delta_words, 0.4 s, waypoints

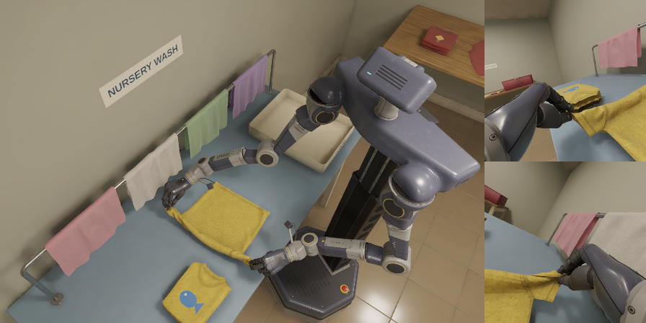R -286 1327 779, -44 76 -48, -66 -63 -41, 0, tips 14 37 126, 24 50 126, 5 51 127, -10 43 56, -22 42 51. L 78 1324 520, -70 71 2, 58 56 59, 0, tips 14 -40 125, 26 -50 126, 6 -51 126, -10 -43 56, -22 -41 51. Base. Camera 2218, 2 79 61, 100 -3 0

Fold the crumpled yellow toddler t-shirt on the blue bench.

R left 1 down 25 near 1 tipaway 0t503525491i497491496m500489494r500500500l501499501 L down 26 near 1 tipaway 0t501489497i497506498m500505497r500501500l501500500 B500500500
